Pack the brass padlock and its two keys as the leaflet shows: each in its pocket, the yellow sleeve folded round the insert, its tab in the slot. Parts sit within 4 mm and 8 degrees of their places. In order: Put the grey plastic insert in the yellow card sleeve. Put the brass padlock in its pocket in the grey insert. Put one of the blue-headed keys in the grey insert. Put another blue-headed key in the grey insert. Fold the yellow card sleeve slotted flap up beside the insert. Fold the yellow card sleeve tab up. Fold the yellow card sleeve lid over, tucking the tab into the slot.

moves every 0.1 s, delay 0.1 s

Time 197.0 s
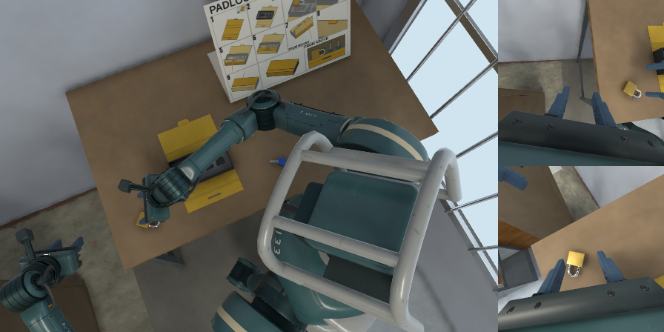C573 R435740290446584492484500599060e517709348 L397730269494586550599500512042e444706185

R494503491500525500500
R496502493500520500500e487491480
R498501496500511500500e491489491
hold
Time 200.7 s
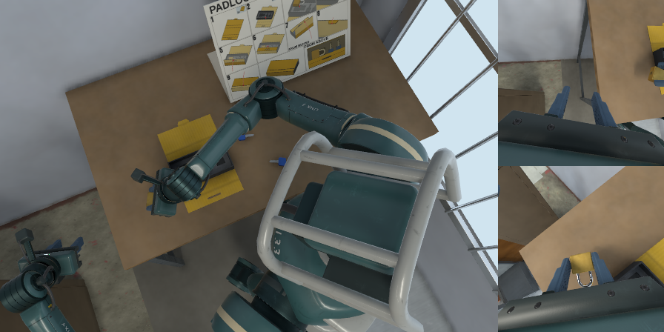C573 R443739299445584500499500600040e518704354 L397730269494586550599500512042e444706185

R532502541500476500500
R531504538500477500500
R524504531500482500500
R517502521500488501500
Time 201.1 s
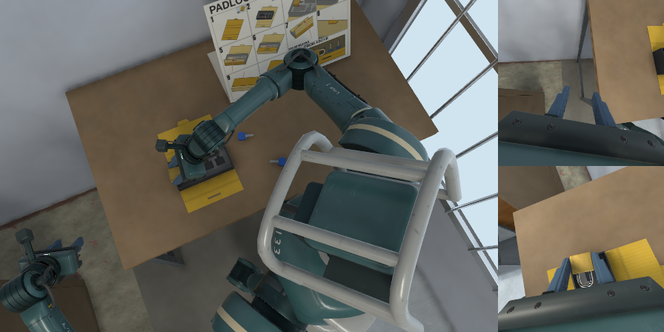C573 R456741316449584482466500594040e539702373 L397730269494586550599500512042e444706185

R508501510500494500500
R502501503500498500500
R500500501
hold
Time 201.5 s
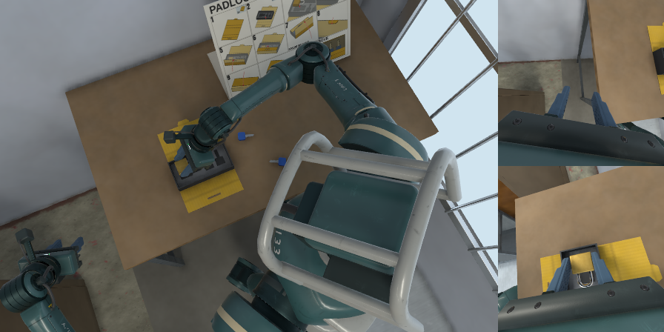C573 R459741320450584477458500591040e547701377 L397730269494586550599500512042e444706185

R500500500
R499505500
R498511501500500499500
R498513501
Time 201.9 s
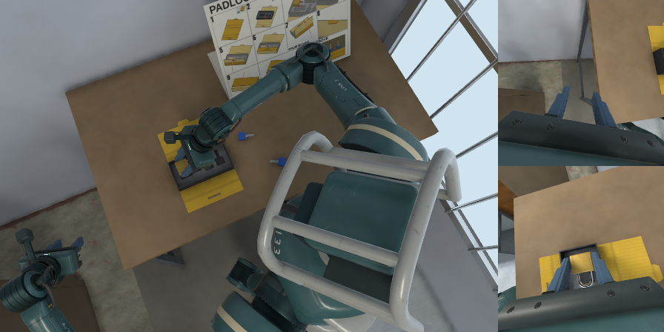C573 R459743320451584478458500591040e547702377 L397730269494586550599500512042e444706185

R499512500
R500512500e501502500
R501511500
R500506501
